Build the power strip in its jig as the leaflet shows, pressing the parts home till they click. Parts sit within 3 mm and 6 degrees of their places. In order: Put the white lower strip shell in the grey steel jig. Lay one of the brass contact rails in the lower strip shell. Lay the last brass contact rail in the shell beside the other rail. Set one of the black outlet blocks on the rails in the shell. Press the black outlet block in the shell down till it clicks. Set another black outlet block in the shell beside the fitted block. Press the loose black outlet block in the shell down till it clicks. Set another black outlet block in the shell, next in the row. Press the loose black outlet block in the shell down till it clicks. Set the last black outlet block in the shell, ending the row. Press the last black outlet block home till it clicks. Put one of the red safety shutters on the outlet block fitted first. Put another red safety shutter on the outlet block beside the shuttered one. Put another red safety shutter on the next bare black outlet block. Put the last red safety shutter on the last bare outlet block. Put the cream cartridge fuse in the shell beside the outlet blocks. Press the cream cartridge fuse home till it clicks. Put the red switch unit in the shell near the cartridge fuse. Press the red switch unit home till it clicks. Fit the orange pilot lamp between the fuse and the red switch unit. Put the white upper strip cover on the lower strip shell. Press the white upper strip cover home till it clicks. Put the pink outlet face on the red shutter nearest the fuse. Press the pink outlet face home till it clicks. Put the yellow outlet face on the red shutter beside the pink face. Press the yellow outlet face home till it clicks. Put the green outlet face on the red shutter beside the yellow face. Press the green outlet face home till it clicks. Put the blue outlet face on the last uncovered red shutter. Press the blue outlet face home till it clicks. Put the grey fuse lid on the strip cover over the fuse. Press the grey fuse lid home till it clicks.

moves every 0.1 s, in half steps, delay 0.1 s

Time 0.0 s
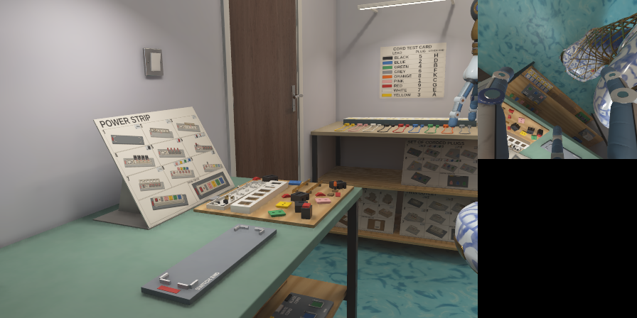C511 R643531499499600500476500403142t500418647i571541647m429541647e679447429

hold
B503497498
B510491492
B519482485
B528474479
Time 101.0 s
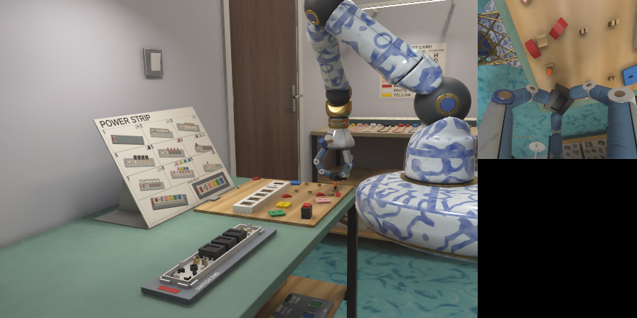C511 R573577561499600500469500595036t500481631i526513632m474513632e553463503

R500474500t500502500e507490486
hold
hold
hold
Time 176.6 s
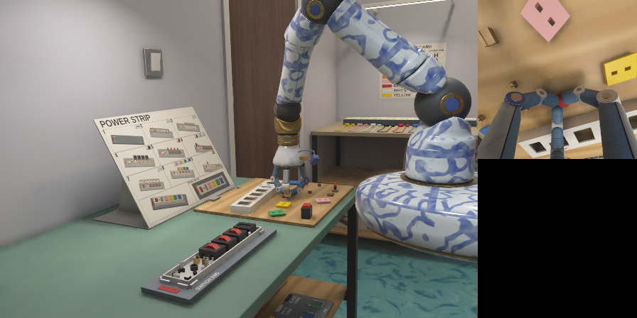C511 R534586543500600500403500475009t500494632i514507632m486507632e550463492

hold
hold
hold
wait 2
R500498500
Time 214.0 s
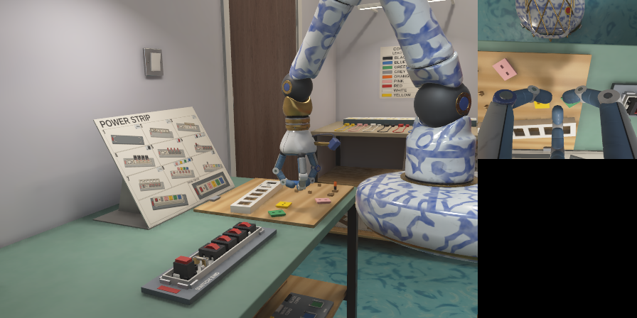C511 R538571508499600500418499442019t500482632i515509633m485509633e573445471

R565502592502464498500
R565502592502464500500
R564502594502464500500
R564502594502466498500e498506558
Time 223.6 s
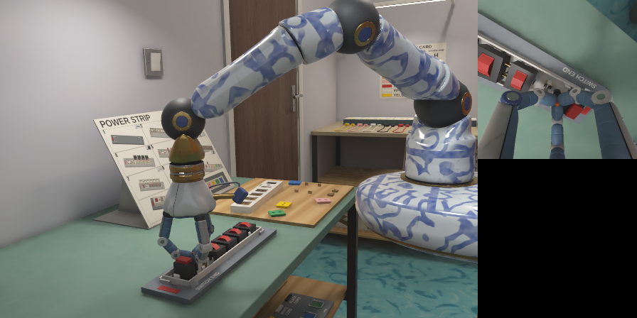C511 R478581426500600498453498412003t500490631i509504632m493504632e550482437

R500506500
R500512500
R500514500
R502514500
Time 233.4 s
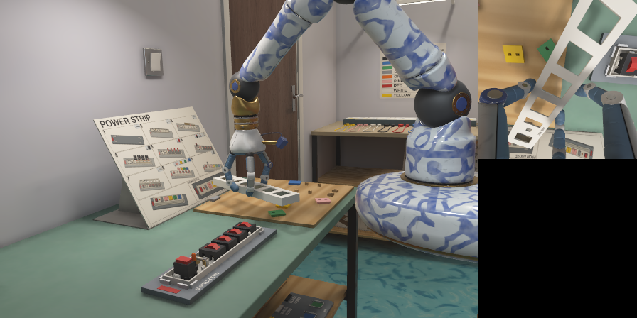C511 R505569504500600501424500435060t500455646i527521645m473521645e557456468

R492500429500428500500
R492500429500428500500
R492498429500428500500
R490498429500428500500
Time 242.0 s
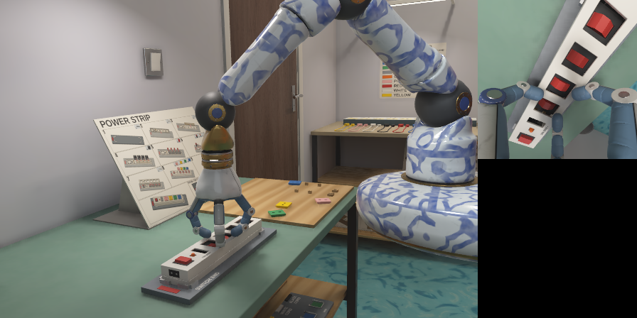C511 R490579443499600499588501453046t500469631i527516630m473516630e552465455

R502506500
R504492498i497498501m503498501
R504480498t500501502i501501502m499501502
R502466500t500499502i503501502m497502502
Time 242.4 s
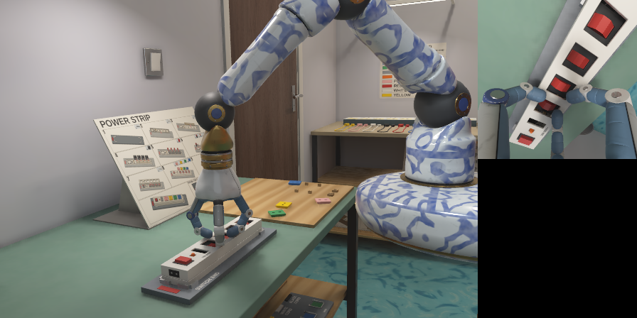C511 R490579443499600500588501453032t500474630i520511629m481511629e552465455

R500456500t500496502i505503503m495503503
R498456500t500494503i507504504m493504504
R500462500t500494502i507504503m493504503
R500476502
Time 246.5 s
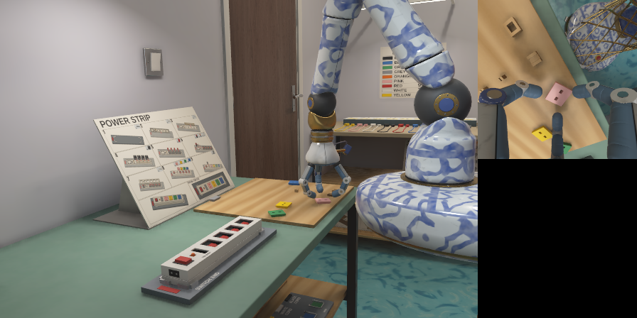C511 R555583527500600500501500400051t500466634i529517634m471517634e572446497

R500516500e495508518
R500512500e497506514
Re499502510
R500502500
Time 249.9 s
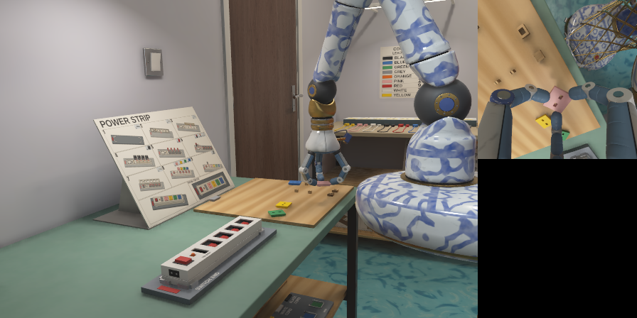C511 R555574527500600500501500400036t500479632i525513632m474513632e580442494

R491492489
R478486473
R459488449500504500500
R444494430500508500500
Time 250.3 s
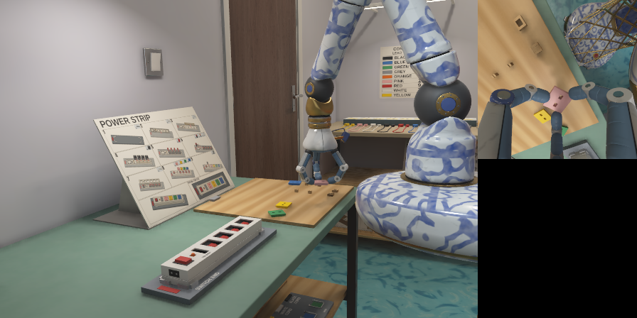C511 R552572523500600500501500400036t500479632i525513632m474513632e581441492

R433498418500514500500t500503498e481506453
R431498412500516500500e475508450
R431500414500516500500e475510452
R433500414500518500500
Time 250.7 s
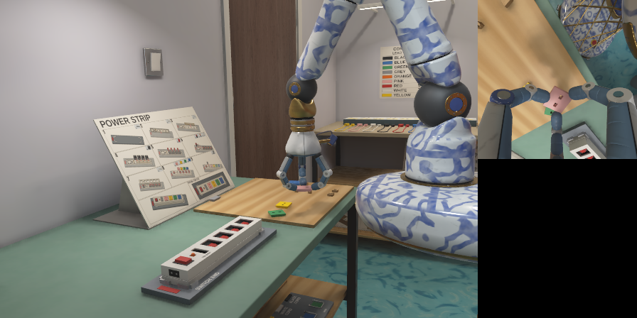C511 R538572505501600501491501400036t500479631i525513632m475513632e577442482

R433500414498518502500
R431498412498518502500
R431500414498516500500
R431500414498516500500
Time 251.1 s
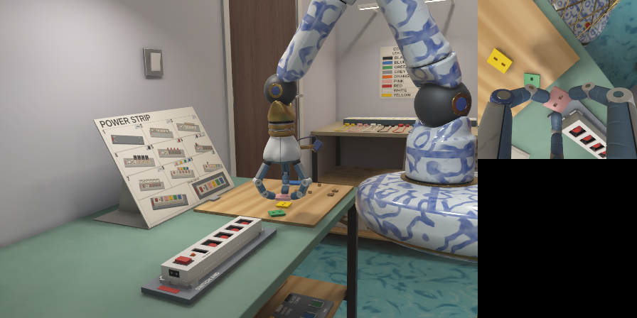C511 R523572487501600501478501402036t500479631i525513632m475513632e572445472

R429500414500518502500e473528446
R431500414500518502500e473530444
R431500412498518502500e473532448
R431500414498518502500
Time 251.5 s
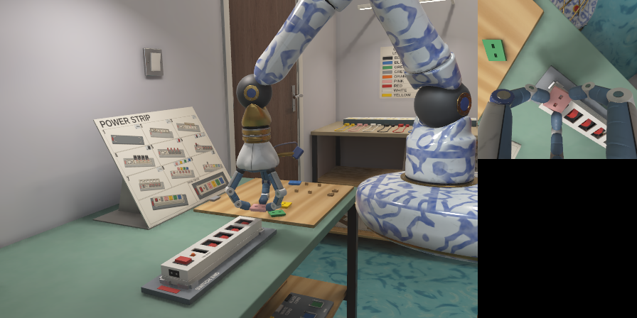C511 R508572468501600501465501406036t500479631i525513632m475513632e566451461

R433500416500516502500
R433500418500516502500
R440502428498512502500
R451504441498506502500
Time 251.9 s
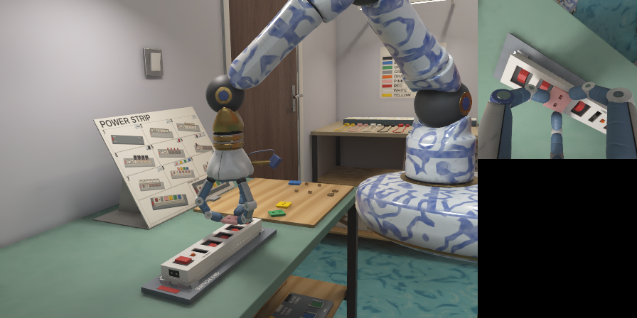C511 R494572450501600501454501411036t500479631i525513632m475513632e560460451

R463504454
R472506464
R481512477e489522483
R489514487
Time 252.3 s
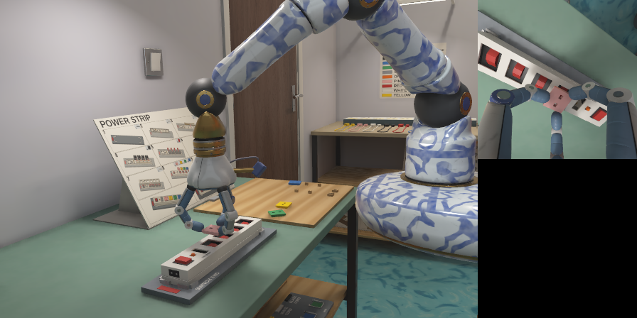C511 R487573441501600500453500412036t500479631i525513632m475513632e555467447

R494508494
R498502500500502500500
hold
hold
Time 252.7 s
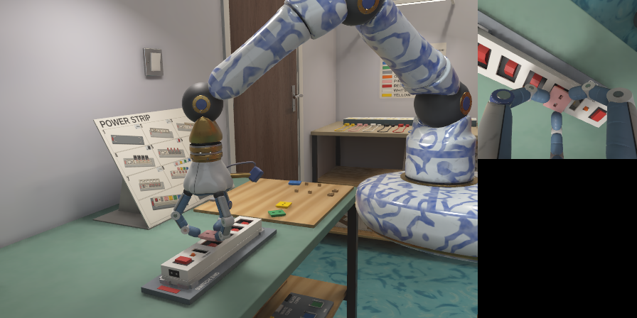C511 R486575439501600500452500412036t500479631i525513632m475513632e554469445

R500504502
R500508502498500500500
R500510500
R500510500
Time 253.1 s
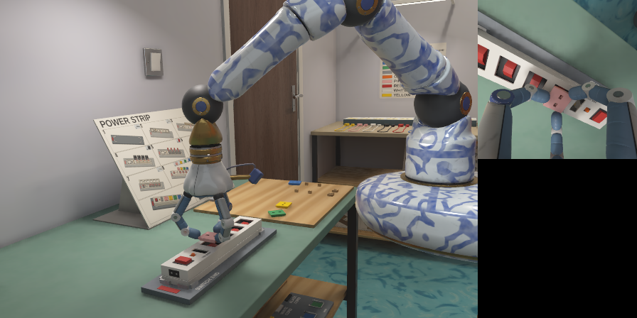C511 R486576440501600499452500412036t500479631i525513632m475513632e553469445

R500510500
R500508500
hold
R502502500
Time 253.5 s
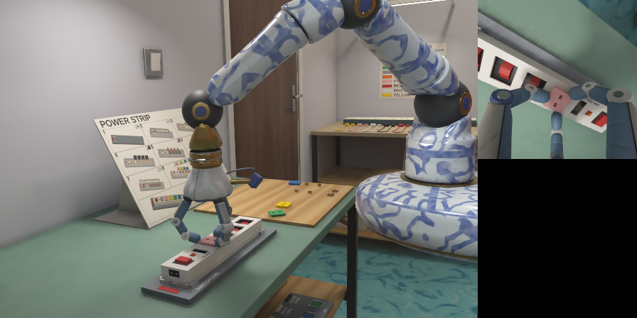C511 R486578440501600499452500412036t500479631i525513632m475513632e553470445

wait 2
Rt500501499i495498498m504498498
Rt500500501i500499500m501500500
Rt500499500i501501500m499501500
Rt500498500i502501500m498501500
Rt500497500i503502500m497502501
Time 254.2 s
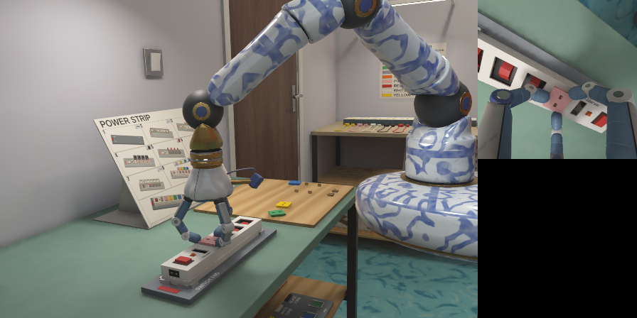C511 R486578440501600499452500412036t500479631i525513632m474513632e553470445

Rt500497500m497502502
Rt500495501i501501500m499501501
Rt500495501m500501500
hold
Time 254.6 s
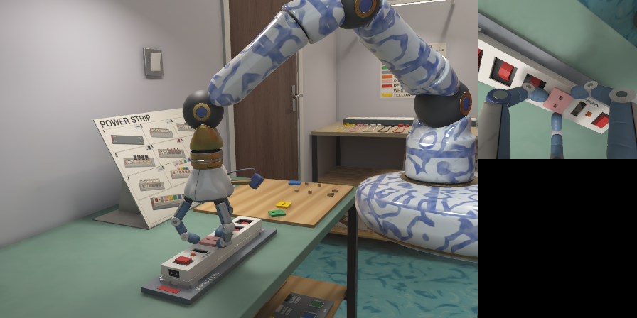C511 R486578440501600499452500412043t500475631i528515633m472515633e553470445

hold
R500496500
R500490500500500502500
R500488500t500505500i495498500m505497500
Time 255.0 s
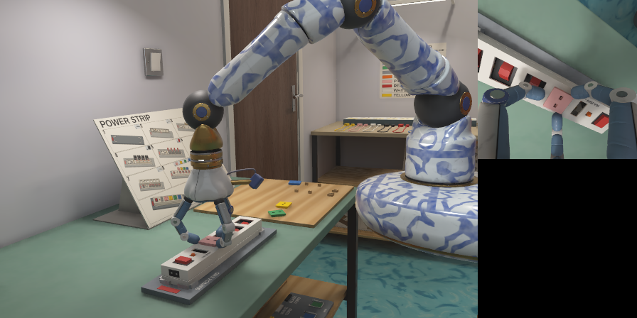C511 R486578440501600499452500412045t500471632i527515633m472516633e553470445

R498492498i490495500m510495500
R496498496t500505500i490495500m510494500
R496500496i495498500m505498500
R498500496t500502501i497498500m504498500
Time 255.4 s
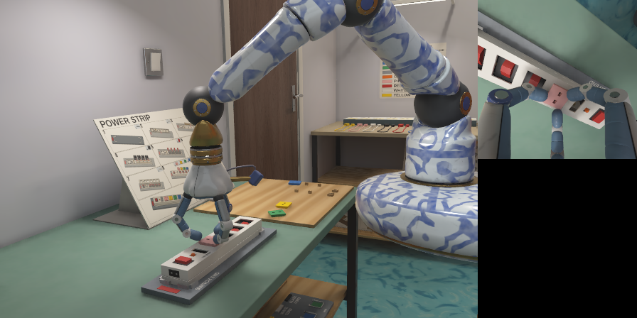C511 R485577439500600499452499412030t500476632i520511633m480511633e553470445

R498498496t500502501
R498502498t500503500
R500508500t500501499i497499499m503498499
R500512500t500503498i495497497m505497497
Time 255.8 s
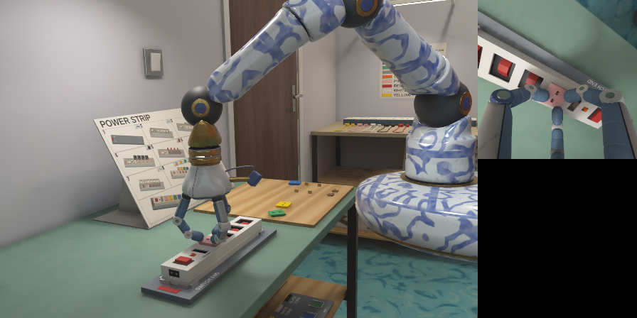C511 R485577438500600499452499412024t500479633i517509633m484510633e553470445

R500516500t500502500i500501500m499500500
R500522500i502501501
R500526500t500501502m496502502
R500528498t500500503i504502503m496502503
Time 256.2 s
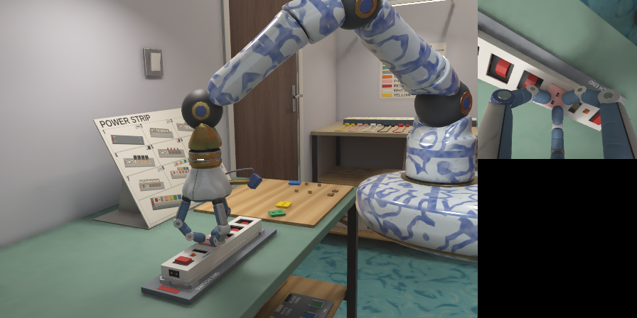C511 R485578438500600499452499412018t500481630i514509630m486509630e552471445

Rt500499502i501500502m499500502
R500520498t500501501i498498500m502498500
R500506498t500503500i495496498m505496498
R500496498
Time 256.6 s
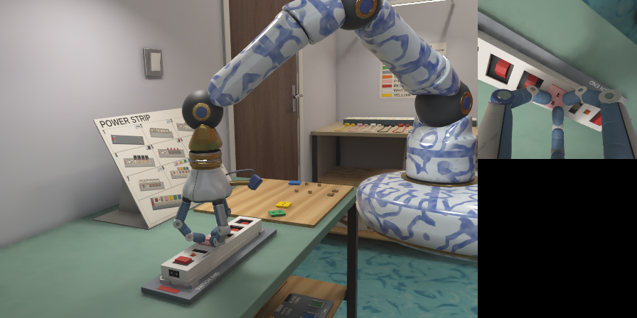C511 R485578439500600499452499412018t500481630i514509630m486509630e552471445

R500486498i497498499m503498499
R500476500t500499501i500500501m499500501
R500468500502500500500t500492503i508505504m491505504
R500468500t500485504i516509505m484509505
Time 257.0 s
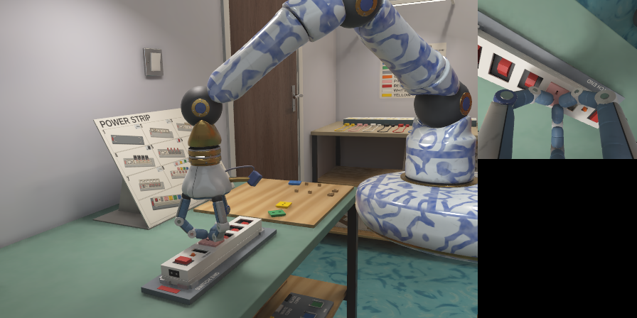C511 R485576438500600499452499412009t500484630i510506628m490506628e553470445

R500474500t500485504i517510505m483510505
R500484502t500490502
hold
hold
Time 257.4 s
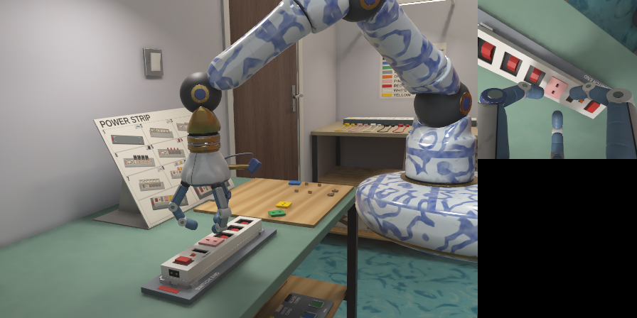C511 R485570438500600500452500412046t500468635i526515634m474515634e555467446

R502500500
hold
R504496506
R509492519
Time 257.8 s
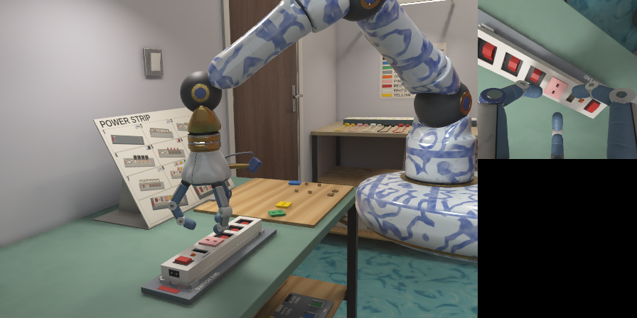C511 R485570438500600500452500412050t500467635i528516635m471517634e555467446

R522490541500508500500e517478511
R536492566500520500500e523468517
R545494585500534500500e525464524
R548496593500546500500
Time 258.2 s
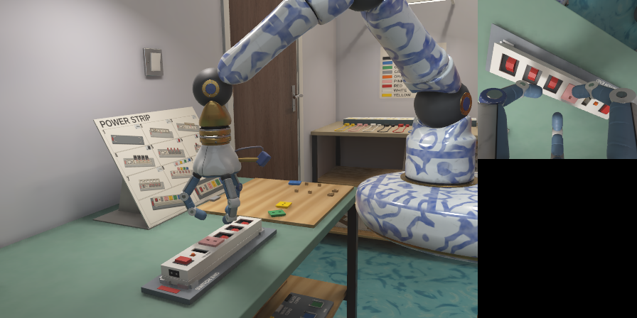C511 R491569449500600500444500417050t500467635i528516635m471517634e558462448

R550500593500554500500
R550500593500556498500
R550500595502556498500
R550498595502556498500e513482521
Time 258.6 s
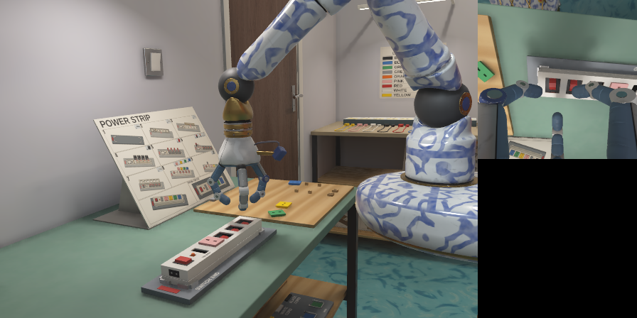C511 R501568469499600499416499445050t500467635i528516635m471517634e563455455

R550498593500556498500e511486521
R550500595500556498500e507488524
R550500597502556500500e504490526
R550500595502556500500
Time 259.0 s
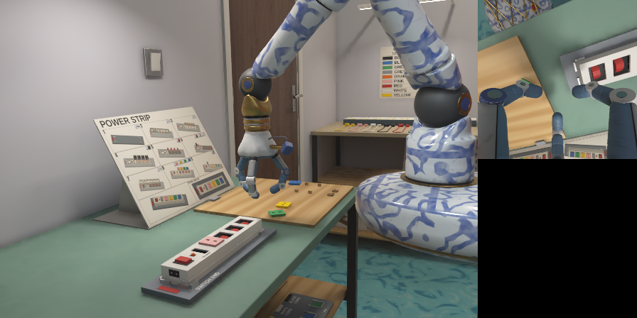C511 R511568487500600499402499478050t500467635i528516635m471517634e565452461

R550500593500556498500
R550502595500556498500
R545512587502550498500
R540528575502542498500
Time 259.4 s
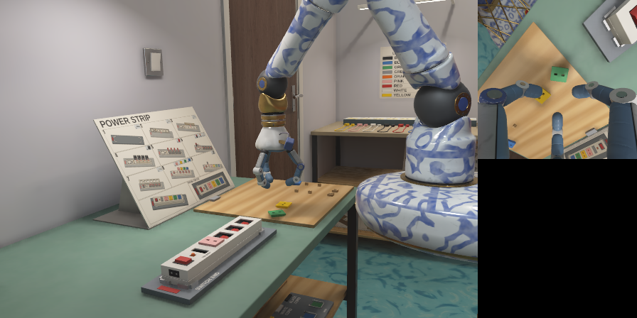C511 R523569509500600499403500524050t500467635i528516635m471517634e565450468

R529540556502528500500e464522524
R518546533502514500500
R509542515
R504534504
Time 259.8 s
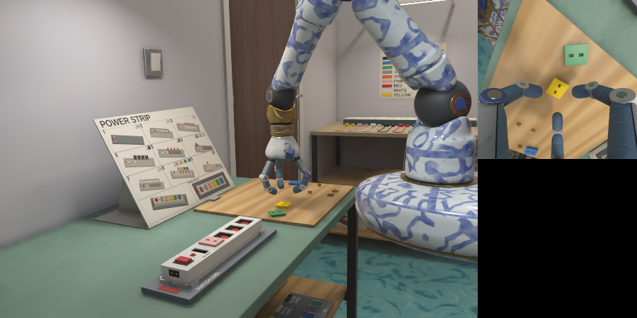C511 R528577520500600500409500541050t500467635i528516635m471517634e559454473

R502522500500500500500
R500508500
hold
hold
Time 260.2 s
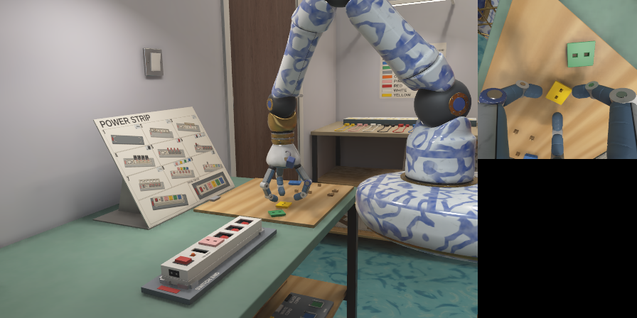C511 R528581520500600500409500541050t500467635i528516635m471517634e555456475

hold
R500506500
R500514500498498502500
R500518500
R500516500
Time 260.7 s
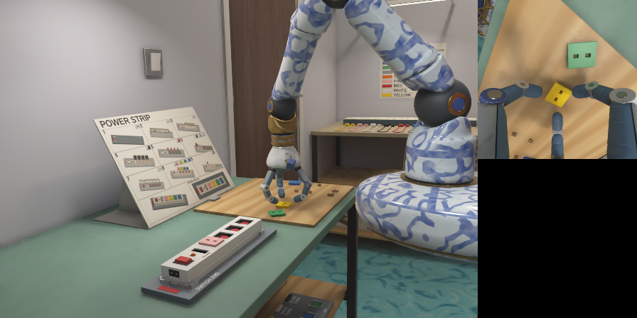C511 R528583520500600499409500541050t500467635i528516635m471517634e555457476

R500514500
R500512500
hold
hold
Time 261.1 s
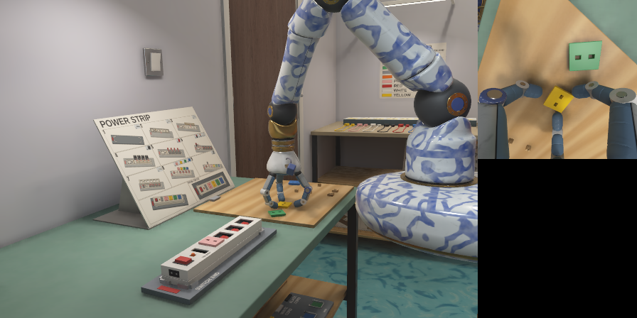C511 R528586520500600499409500541050t500467635i528516635m471517634e553458478

hold
Rt500506498i496498498m504498498
hold
hold
Rt500501499i496497499m504497499
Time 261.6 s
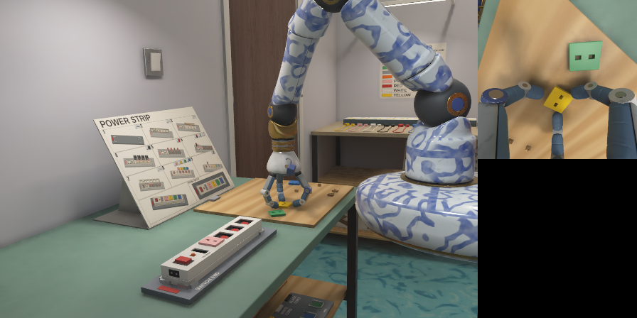C511 R528586520499600499409500541043t500471633i526515633m474515633e553458478

Ri495497500m504497500
Rt500497501i499500500m501500500
Rt500501500i493497498m507497498
Rt500504498i490495496m510495496
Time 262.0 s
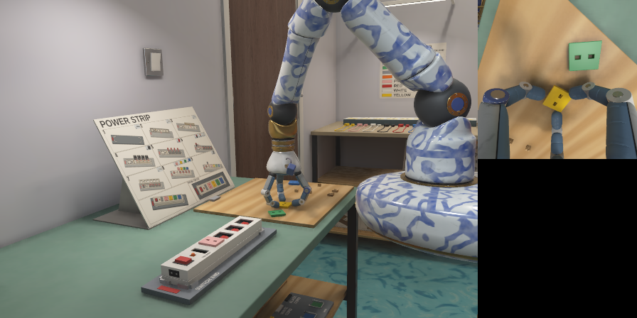C511 R528586520499600499409500541041t500471633i525514634m475514633e553458478

Rt500506498i488494495m512494495
Rt500504498
hold
hold
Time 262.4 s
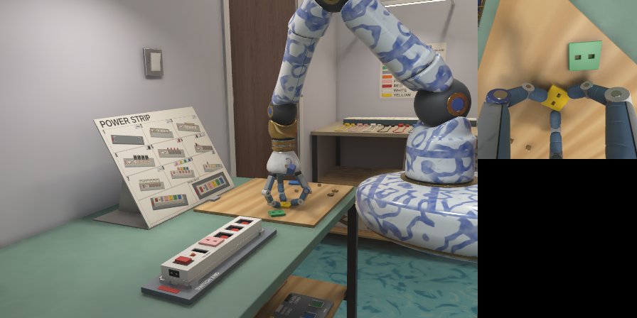C511 R528586520499600499409500541037t500475631i525511634m475511633e553458478

hold
hold
R502494500
R502484500
R500468500
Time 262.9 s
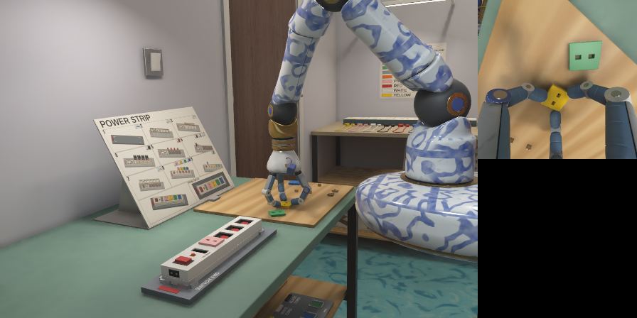C511 R528585520499600499409500541037t500475631i525511634m475511633e553458478

R500456500i488497494
R500454500e525480479
R500460500
R498474500
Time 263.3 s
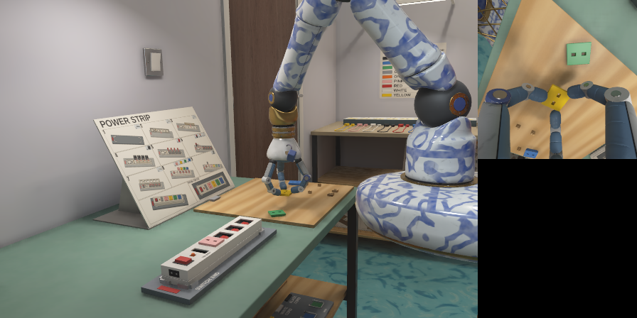C511 R528577520499600499409499540037t500475631i525511634m475511634e558454475

hold
R500498500
hold
hold
R495492490
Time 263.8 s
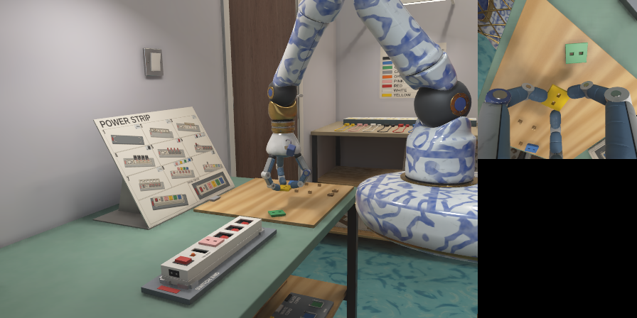C511 R528574520499600499409500540037t500475631i525511634m475511634e560453474

R486486473500496500500
R473486448500480500500
R462492428500462500500
R453496413500448502500
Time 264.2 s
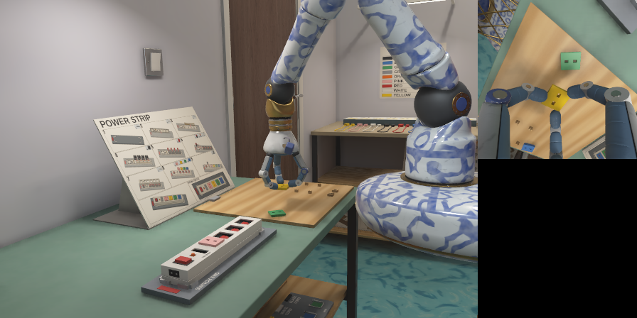C511 R525572514499600499406500535037t500475631i525511634m475511634e562452471

R451498409500438502500e508502466
R452500407500434502500
R452500405500434500500
R452500407498434502500
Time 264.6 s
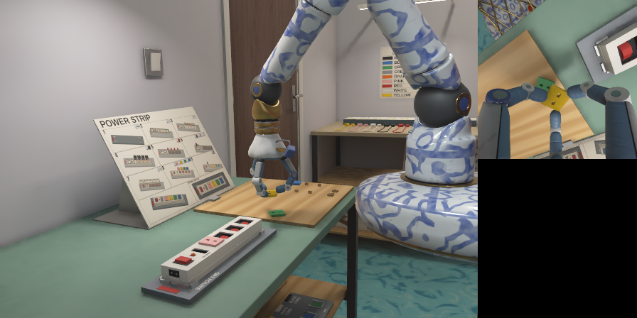C511 R515572495499600500400499493037t500475631i525511634m475511634e564452464

R451500409498434502500
R451500409498434502500
R449500409498434502500t500501500e485518475
R451500411498434502500e483522475
